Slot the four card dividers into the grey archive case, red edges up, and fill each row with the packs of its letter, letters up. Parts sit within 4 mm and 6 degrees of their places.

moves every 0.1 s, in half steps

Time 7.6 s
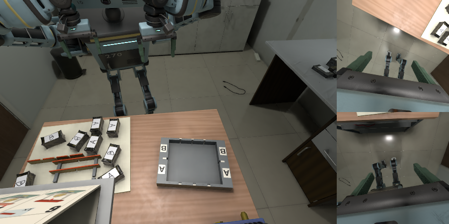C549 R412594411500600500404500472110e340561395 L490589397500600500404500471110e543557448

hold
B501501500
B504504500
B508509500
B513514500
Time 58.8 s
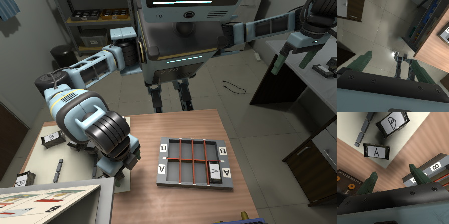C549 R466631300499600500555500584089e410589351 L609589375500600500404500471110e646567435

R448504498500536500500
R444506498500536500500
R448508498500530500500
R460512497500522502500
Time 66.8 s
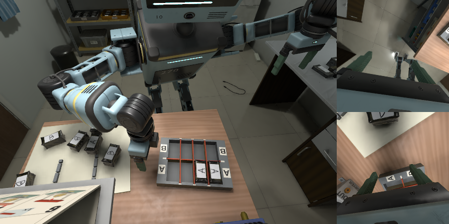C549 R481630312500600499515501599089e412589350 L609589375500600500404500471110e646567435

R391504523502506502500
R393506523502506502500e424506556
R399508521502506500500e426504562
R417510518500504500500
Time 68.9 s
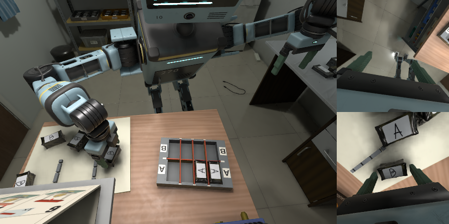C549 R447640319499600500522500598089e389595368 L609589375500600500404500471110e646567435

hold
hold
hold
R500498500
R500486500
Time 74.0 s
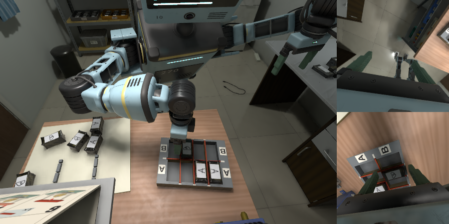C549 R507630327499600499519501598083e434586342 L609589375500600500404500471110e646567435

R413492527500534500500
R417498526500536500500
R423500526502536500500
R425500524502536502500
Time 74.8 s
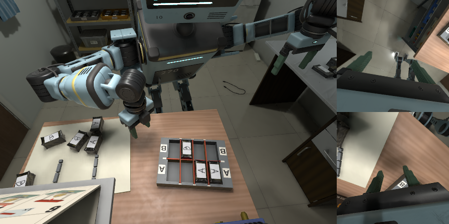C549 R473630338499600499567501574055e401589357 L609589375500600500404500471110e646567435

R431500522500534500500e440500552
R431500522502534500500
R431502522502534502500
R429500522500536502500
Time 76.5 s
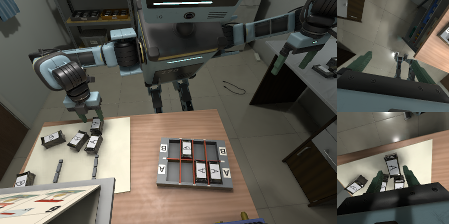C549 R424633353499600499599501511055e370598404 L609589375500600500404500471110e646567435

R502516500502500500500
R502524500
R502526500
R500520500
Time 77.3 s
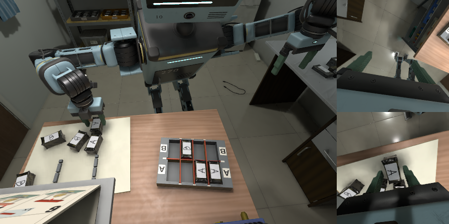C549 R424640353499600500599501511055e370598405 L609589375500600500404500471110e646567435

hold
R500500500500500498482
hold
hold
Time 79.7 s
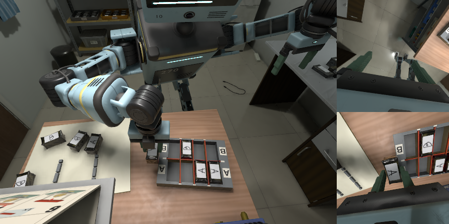C549 R489625314499600501600501496038e419584347 L609589375500600500404500471110e646567435

R584514448
R575518452498504500500
R553520466
R527518481
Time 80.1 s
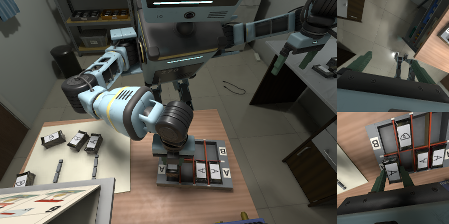C549 R503629305498600500600502494038e437585342 L609589375500600500404500471110e646567435

R508512492
hold
hold
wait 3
R498498500
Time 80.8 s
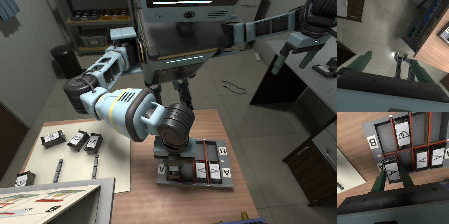C549 R504630304499600500600501494038e438586342 L609589375500600500404500471110e646567435

hold
hold
hold
R500508498500502500500
R500516498
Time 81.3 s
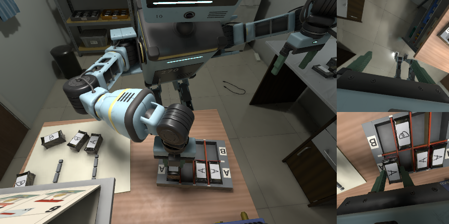C549 R504631304499600500600501494038e437586342 L609589375500600500404500471110e646567435

R500520498
R500520500
R500522500
R500524500
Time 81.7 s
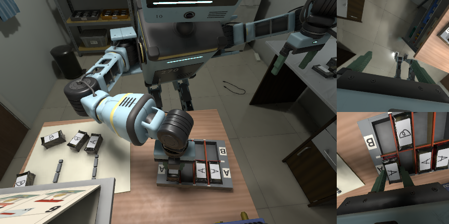C549 R504635304499600500600501493038e437588341 L609589375500600500404500471110e646567435

R500522500
R500518500
R500514500
R500512500
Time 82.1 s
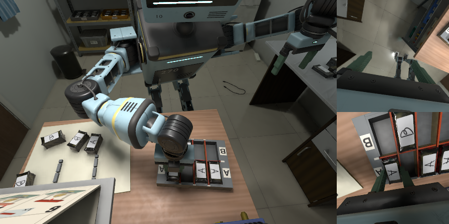C549 R504639304499600500600501493038e437590341 L609589375500600500404500471110e646567435

hold
hold
hold
R500500500500502498509
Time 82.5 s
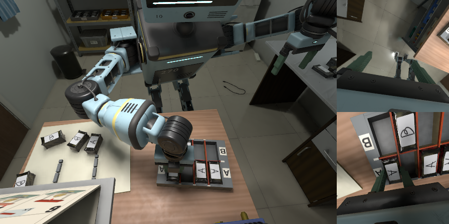C549 R504640304499600500600501493041e437591341 L609589375500600500404500471110e646567435

hold
R500500500500500500500
hold
R500492500
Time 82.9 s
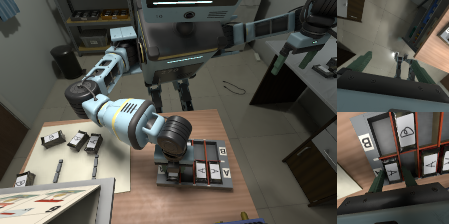C549 R504640304499600500600501493047e436591341 L609589375500600500404500471110e646567435

R500478500
R490464504500496500500
R472456511500486500500
R451460517500478500500
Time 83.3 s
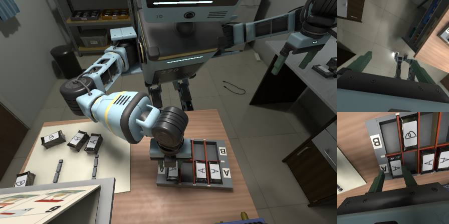C549 R500632306499600500600501500047e434588342 L609589375500600500404500471110e646567435

R435474522500470500500
R429488524500464500540e431496522
R431496524500462500540e435498524
R435500524502462500536e441504524
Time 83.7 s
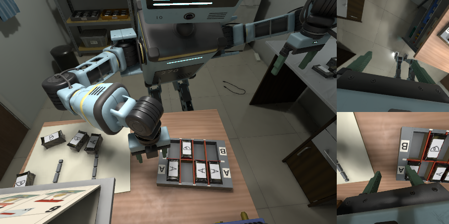C549 R485630311500600500596500526075e420587347 L609589375500600500404500471110e646567435

R439500522500462500500e447506524
R441502520500464500500e449504527
R443500520500464500500e453506527
R445500520500462500500e451508531
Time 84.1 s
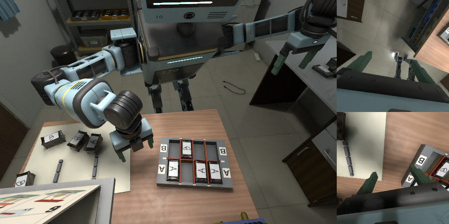C549 R473630315500600500587500549089e408588353 L609589375500600500404500471110e646567435

R445502520500462500500
R445500518500464500500
R445502520502464502500
R445502520502464502500
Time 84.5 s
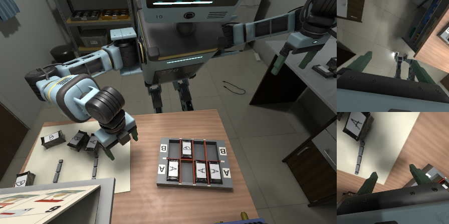C549 R460630320499600500567500574089e398590360 L609589375500600500404500471110e646567435

R443502520500462500500
R441500520500462500500
R441500520500464500500
R439502520500464500500
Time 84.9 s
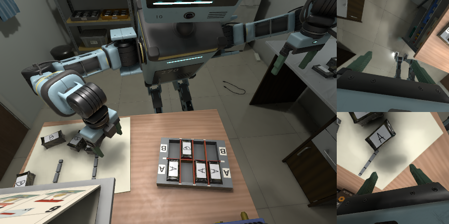C549 R447630324500600500543500590089e388592369 L609589375500600500404500471110e646567435

R437504522500462500500
R433506524500464500500
R427508526500464500500
R435510522500470500500
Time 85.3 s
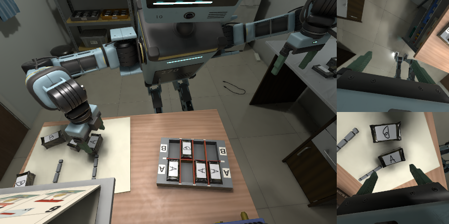C549 R434631329500600500520500598089e379595381 L609589375500600500404500471110e646567435

R455512517500480500500
R476510509500490502500
hold
R500502500502500500500
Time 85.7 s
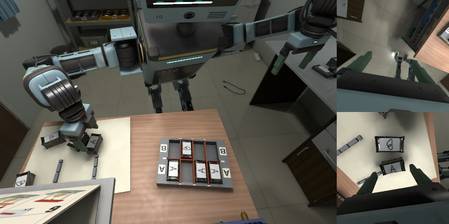C549 R427633331499600500510500599089e376596387 L609589375500600500404500471110e646567435

R500500500
hold
R500504500
R502510498
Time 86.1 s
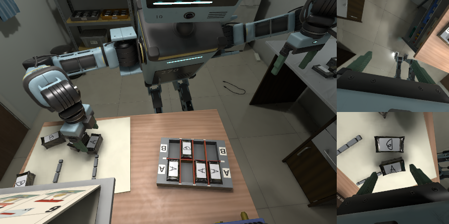C549 R427634331500600501511499599089e376596387 L609589375500600500404500471110e646567435

R502518498500498500500
R502524498
R500522500500498500500
R500516500
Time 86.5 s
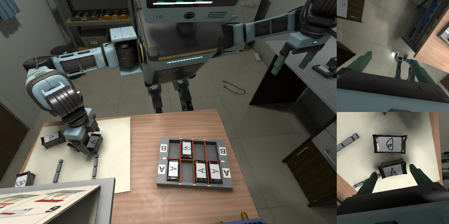C549 R427639331500600501509499600089e376596387 L609589375500600500404500471110e646567435

R500512500
R502508500
hold
R500502500
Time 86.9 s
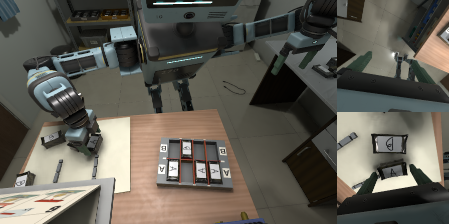C549 R428640331500600501509499600089e376597387 L609589375500600500404500471110e646567435

R500500500500500502482
hold
R500500498500500500500
hold
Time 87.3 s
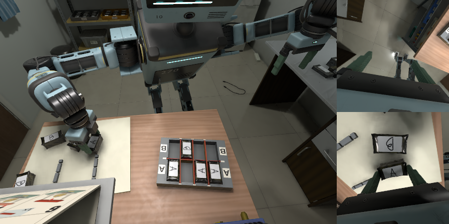C549 R428640331499600501509499600073e376597387 L609589375500600500404500471110e646567435

R500498500
R500486500
R500472500
R504452500
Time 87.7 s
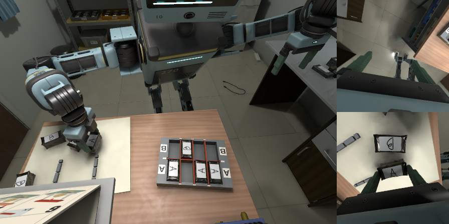C549 R428636331499600501509499600073e377596386 L609589375500600500404500471110e646567435

R514438496
R538442487e523480459 Le500500500
R565456480
R587474473
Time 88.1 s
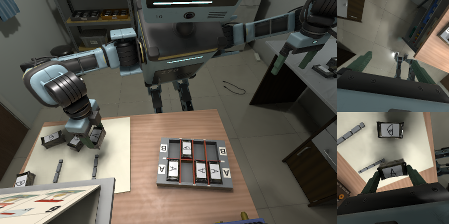C549 R438624328499600501509500600073e382592378 L609589375500600500404500471110e646567435

R597490469500498500500
R601498469
R601500469e568484434
R599500469e572480438
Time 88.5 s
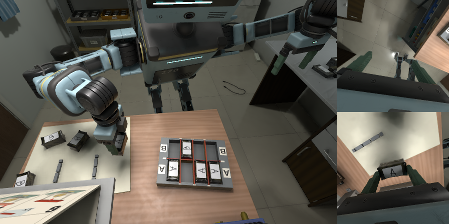C549 R460624321499600501508499600073e396589362 L609589375500600500404500471110e646567435

R599500469
R599500469500498500500
R601500469
R601502467
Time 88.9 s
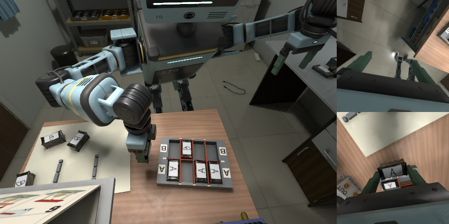C549 R482624314498600501508499600073e414586349 L609589375500600500404500471110e646567435

R599504467
R599506469498498498500
R599508469
R593512471e593494481
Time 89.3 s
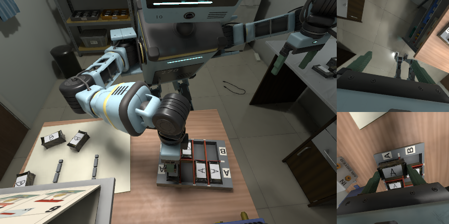C549 R504626307499600500507500600073e435586342 L609589375500600500404500471110e646567435

R583516474e582498488
R559518482e558504494
R530518489e532502497
R510512494e512502498
